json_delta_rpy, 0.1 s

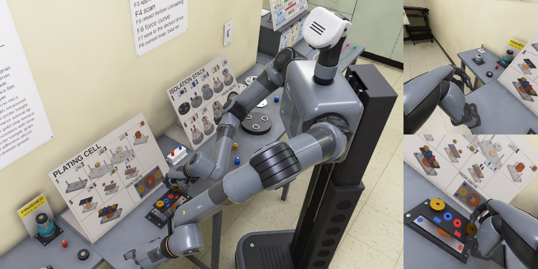R 526 20 58, 0 1 -100, 75 -67 0, 10, tips 16 27 108, 25 63 109, 6 45 64, -14 42 57. L 637 310 129, 24 -60 -77, -86 -50 12, 23, tips 17 -19 108, 26 -73 109, 6 -44 75, -13 -41 67. Base. Camera 505 948 1167, -6 -74 -67, -100 8 0

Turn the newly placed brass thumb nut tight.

{"right": {"position": {"x": -0.6, "y": 0.3, "z": -0.1}, "rotation": {"roll": -0.1, "pitch": -0.1, "yaw": -4.1}, "grip": 0.00}}
